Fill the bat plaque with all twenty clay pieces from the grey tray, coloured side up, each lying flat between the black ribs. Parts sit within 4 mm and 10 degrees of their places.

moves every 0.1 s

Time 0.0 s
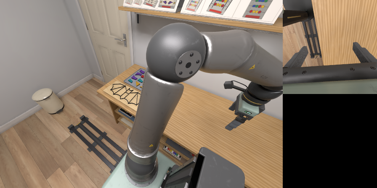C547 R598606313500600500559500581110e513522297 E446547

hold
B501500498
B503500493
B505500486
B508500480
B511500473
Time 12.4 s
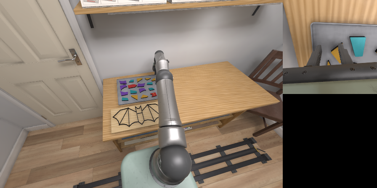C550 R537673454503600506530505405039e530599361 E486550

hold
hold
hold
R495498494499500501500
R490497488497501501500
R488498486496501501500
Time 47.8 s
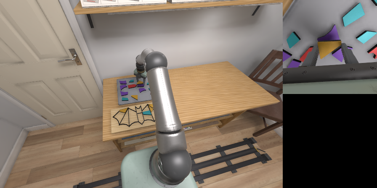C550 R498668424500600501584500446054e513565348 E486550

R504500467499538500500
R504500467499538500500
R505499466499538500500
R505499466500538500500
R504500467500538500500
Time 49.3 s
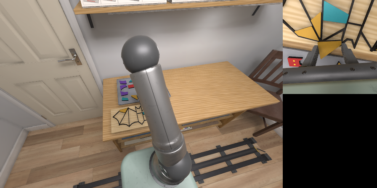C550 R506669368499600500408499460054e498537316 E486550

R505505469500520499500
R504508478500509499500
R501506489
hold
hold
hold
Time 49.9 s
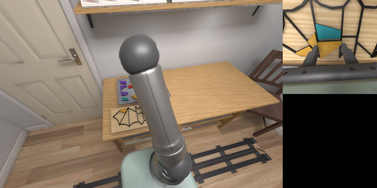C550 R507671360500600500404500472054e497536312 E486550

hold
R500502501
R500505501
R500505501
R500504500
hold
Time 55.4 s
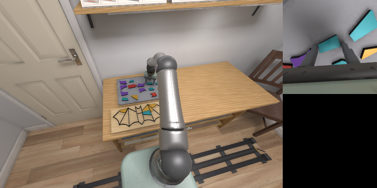C550 R519678431500600500596500472059e527573353 E486550

R500500500500500500460
R500500500500500500490
R500500500500500500490
R500500500500500500490
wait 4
R500491500
R498482498
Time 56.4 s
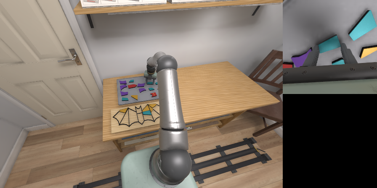C550 R519675431500600500596500472052e527572353 E486550

R492480489500501500500
R484483478500502500500
R475488466500503500500
R469494456500505500500
R466498452499507500500
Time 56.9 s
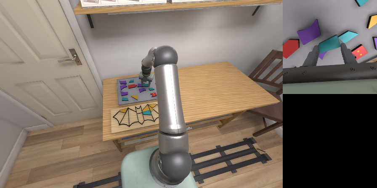C550 R507669414500600501594500465052e521557344 E486550

R466499451499508500500
R465500451499508500500
R465500451500507500500
R465500452500507500500
R465500451499508500500
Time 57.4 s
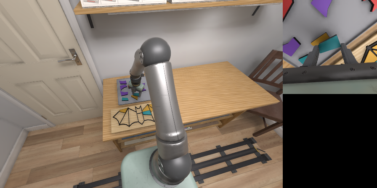C550 R489669390500600501588500453052e509545330 E486550

R465500451499508500500
R465500451500507500500
R465499452500507500500
R466500452499507500500
R468501455499506500500
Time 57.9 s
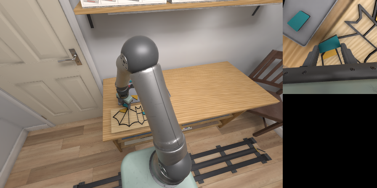C550 R468669360500600500580500440052e497538316 E486550

R471502460500504500500
R479506470500502500500
R486508481
R493505490499501500500
hold
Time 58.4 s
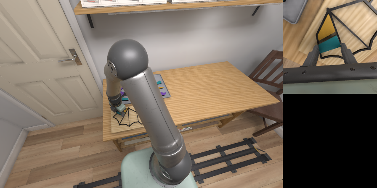C550 R459671348501600500578499437052e490537310 E486550

hold
hold
hold
R500503500
R500506500
R500508500
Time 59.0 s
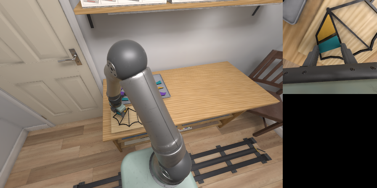C550 R459673348500600499578499437052e490538310 E486550

R500507501
R500506502500500501500
R501505503
hold
hold
hold
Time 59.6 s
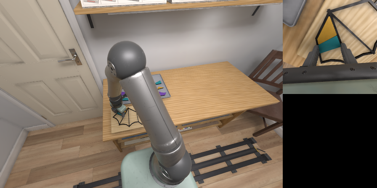C550 R460676349500600499578500437052e489539313 E486550

R500500500500500500510
R500500500500500500505
hold
hold
R500496500
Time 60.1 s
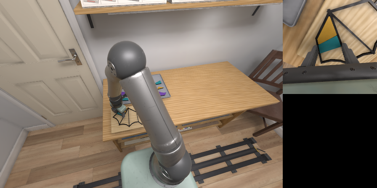C550 R460675349500600499578500437057e489539313 E486550

R500489500
R500486507500499500511
R499487520500498500500
R498492535501493499500e507506515
R498496547501487499500e506513525
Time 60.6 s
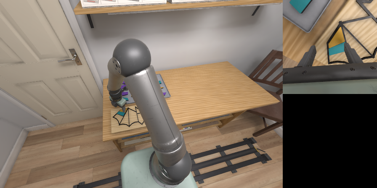C550 R459669360500600500583500444068e492539314 E486550

R498498555501483500500
R497499558501480500500
R497500560501479500500
R497501560501479500500
R497500560501479500500
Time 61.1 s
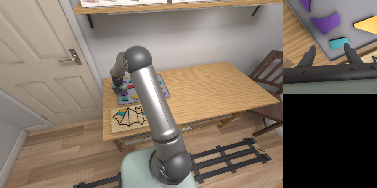C550 R458669393500600501598500479068e495551331 E486550

R497500559502479500500
R497501559502479500500
R497500559502479500500
R496501558501480501500
R496503554501483501500
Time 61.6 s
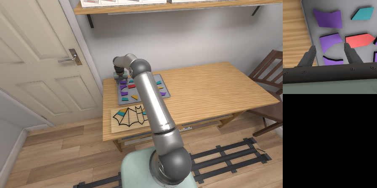C550 R456669425499600503598500519068e497574348 E486550

R497507544502489500500
R498511530502495500500
R498510517501498501500
R499506507
R499501502
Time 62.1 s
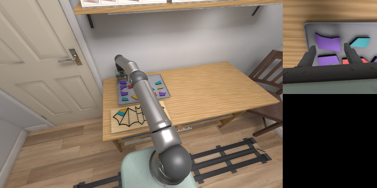C550 R456673436498600504596500526068e495595355 E486550

hold
hold
hold
R499506500
R498513499500499500500
R499512499
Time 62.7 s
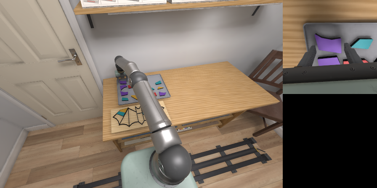C550 R456676436498600504596500527068e495597355 E486550

R500507499
hold
hold
R500500500500500500460
R500500500500500500460
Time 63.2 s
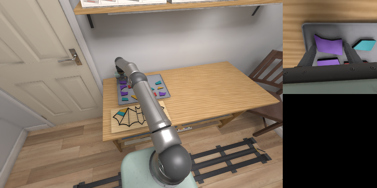C550 R456678436498600504596500527063e494597355 E486550

R500500500500500500460
R500500500500500500490
R500500500500500500490
R500500500500500500490
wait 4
R500492500
R500483499
R506479490500504500500
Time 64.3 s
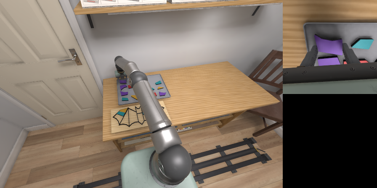C550 R455675436498600504596500527060e495595354 E486550

R513482479500510500500
R519487470500521500500
R522493464500531500500
R522497463499536500500
R521499465499537500500
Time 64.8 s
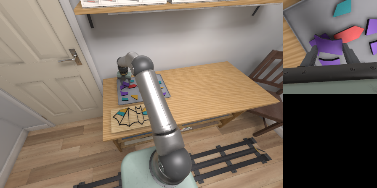C550 R464669422500600505599501490059e499567345 E486550

R521501467499538499500
R521500467499538499500
R520500468499538500500
R520500467500538500500
R520500467500538500500
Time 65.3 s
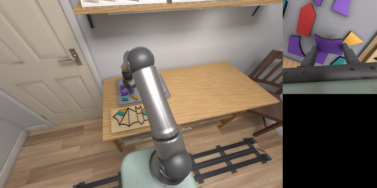C550 R476669402503600503562501421059e497553334 E486550

R520500467500538500500e499482481
R520500467499538500500
R520499467499538500500
R520500467500538499500
R520500467500538499500
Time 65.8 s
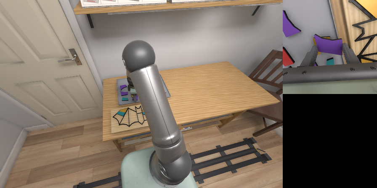C550 R488669383504600500492501400059e496543323 E486550

R520500467499537500500
R520500468499537500500
R519500468500538500500
R519499467500538499500
R520500467500538499500
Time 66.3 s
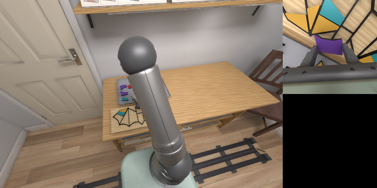C550 R497669367503600498433500426059e496537313 E486550

R520501466500537500500
R521501465500532500500
R521502465499526500500
R517505471499516500500
R512508481500506500500
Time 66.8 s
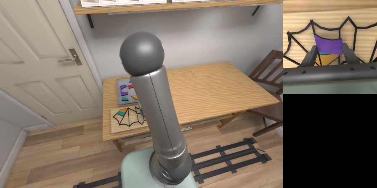C550 R508669348501600496403500477060e499532307 E486550

R506506490
R502502497499500499500
hold
R500500501500500500500
hold
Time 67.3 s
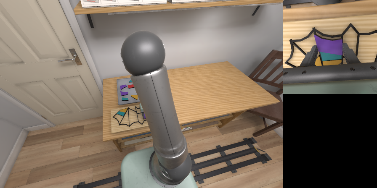C550 R511671344502600496402501479060e499532307 E486550

hold
hold
R500502500
R500505500
R500507500
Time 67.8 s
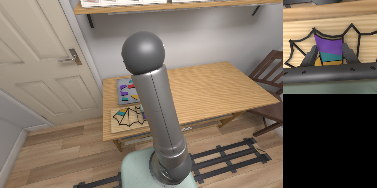C550 R511673344501600496402501479060e499533309 E486550

R500507499
R500506500
R500504500
R500504500
R500504500500500501500
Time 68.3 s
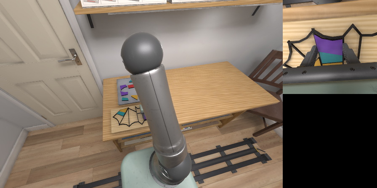C550 R511675344502600496402501479059e499534310 E486550

hold
hold
R500500500
R500498500
R500497500501500502500
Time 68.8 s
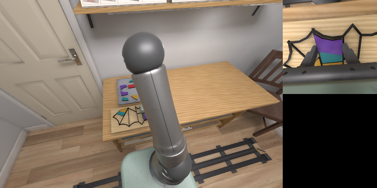C550 R511674344501600496402500479059e499533310 E486550

R499497500
R499500500501500501500
R499503500
R501504500
R500504500
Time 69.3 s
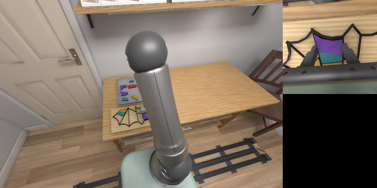C550 R511675344500600498402499479059e501533311 E486550

R500503500
hold
hold
R500500500500500500510
R500500500500500500505
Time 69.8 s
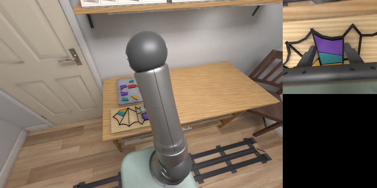C550 R511675344499600497402499479069e501533312 E486550

hold
hold
R500497500
R500490500
R501486506500495500468
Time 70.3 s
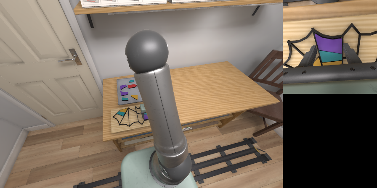C550 R511673345499600497402499478050e501532310 E486550

R503487518500485500500e506496497
R504491525500476500500e508500505
R504495523500468500500e508502509
R503498520500463500500e509503511
R503500519500462500500
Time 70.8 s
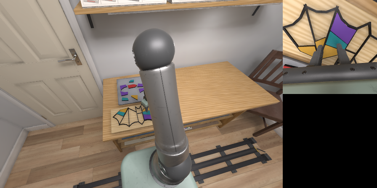C550 R513669356501600497429499430032e505532312 E486550

R503500518501462500500
R502500518501462500500
R502500518500462500500
R503500518500462500500
R503500518500461501500
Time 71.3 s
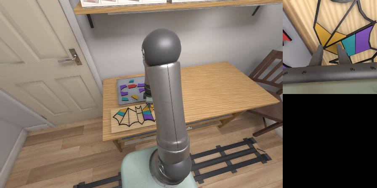C550 R514669366502600499495499400032e511534317 E486550

R503500518500461501500
R503500518500462500500
R502500517500462500500
R502500517500462501500
R503500518500462501500
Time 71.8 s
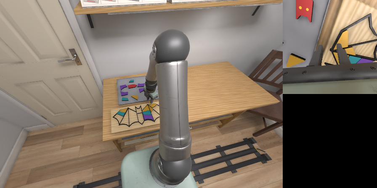C550 R515669375502600500558499418032e519537323 E486550

R503500518500462500500
R502500517500462500500
R502500517500462501500
R503500518500462501500e521508510
R503500518500462500500e520509510
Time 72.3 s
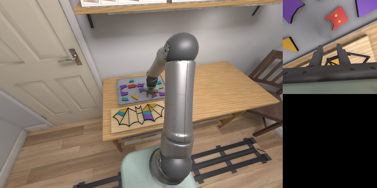C550 R517669385500600501598500479032e528540328 E486550

R503500518500462500500
R502500517500462500500
R503500518500462500500
R503500517500462500500
R502500517500462500500
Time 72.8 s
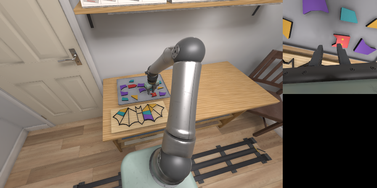C550 R519669396500600500583500556032e537546334 E486550

R502500518500461500500
R503500518500462500500
R503501517500462500500
R502501517500461500500
R503501520500462500500
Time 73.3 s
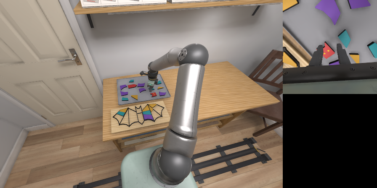C550 R520669404500600500530500595032e546553339 E486550

R504502523500462500500
R503506523500468500500
R503511520501480500500
R502510514501490500500
R501505507
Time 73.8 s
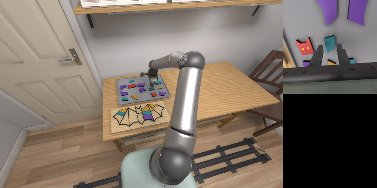C550 R522673415500600500482500598032e550564345 E486550

R500501502500499500500
R500500500
hold
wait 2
R500506499
R499513499500499500500
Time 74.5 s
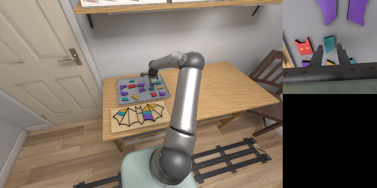C550 R522674415500600500481500598032e550565346 E486550

R499512499
R500507500e504505502
R501503500
hold
hold
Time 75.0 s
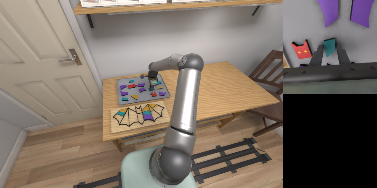C550 R522678415500600500480500598032e551567347 E486550

R499500500500500500467
hold
hold
hold
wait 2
R500491500
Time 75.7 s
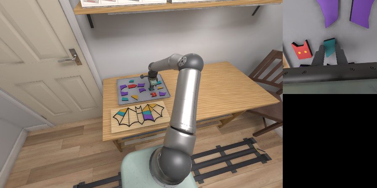C550 R522678415500600500480500598025e551567347 E486550

R499482498
R493480488500502500500
R485483477500504500500
R476488465500508500500
R470494456500513500500
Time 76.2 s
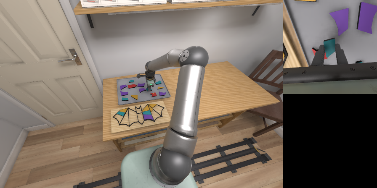C550 R513669403500600501490500599025e548556341 E486550

R467498451499516500500
R466499450499517500500
R466500450499517500500
R466500450500517500500
R466500450500517500500
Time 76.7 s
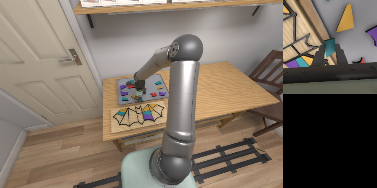C550 R494669376500600501522499598025e533542330 E486550

R466500450499516500500
R466500450499517500500
R467500451500517500500
R469501454500514500500
R472502460499510500500
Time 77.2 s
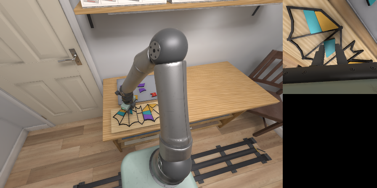C550 R476669349501600500549499587025e516535319 E486550

R479505469499506501500
R486508479500503501500
R493506490
hold
hold
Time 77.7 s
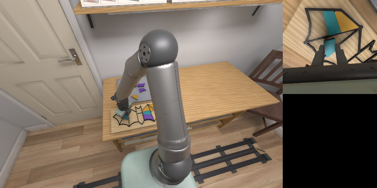C550 R471672342500600500553500585025e509534317 E486550

hold
R500500500
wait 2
R500502500
R500505499
R500507500
R500508500
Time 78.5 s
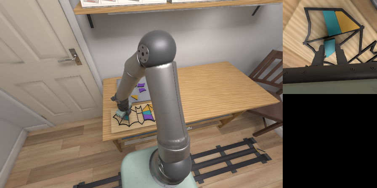C550 R471673342500600500553500585025e508535318 E486550

R500507501
R500505502
R500502502
hold
hold
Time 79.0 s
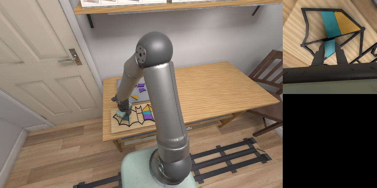C550 R471675342500600500553500585025e507537320 E486550

R500500500500500500510
R500500500500500500505
R500499500
R500493500
R500487502500501500529
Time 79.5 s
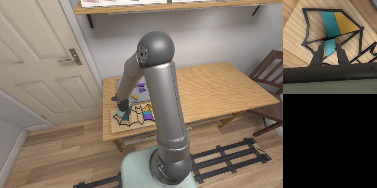C550 R471673342500600500553500585032e508536319 E486550

R498486512500504500500
R496489525500508500500
R494494537500516500500e504509514
R493497546500524500500
R492499552500527500500
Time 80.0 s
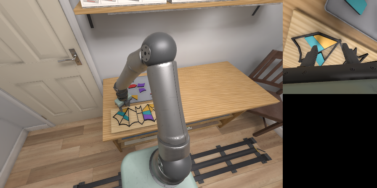C550 R468669361500600500575500566059e510538323 E486550

R492500553500528500500
R493503550500526500500
R493505545500522500500
R495508533500515500500
R497511520501507500500
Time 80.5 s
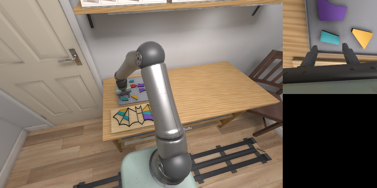C550 R465672384500600499595500532059e506549333 E486550

R498508509501502500500
hold
hold
hold
hold
R500507499
